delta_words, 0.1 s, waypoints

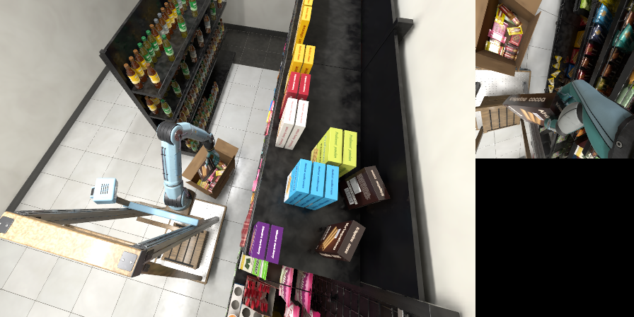R -221 1389 554, -33 62 -71, 68 68 28, 30, tips 14 22 125, 21 67 126, 4 67 125, -12 67 122, -28 65 109. Camera 2352, -1 92 40, 100 1 0

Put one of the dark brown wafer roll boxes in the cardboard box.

R right 1 down 33 tipright 1 close 15t499517496i500492498m500496499r500497500l500498499
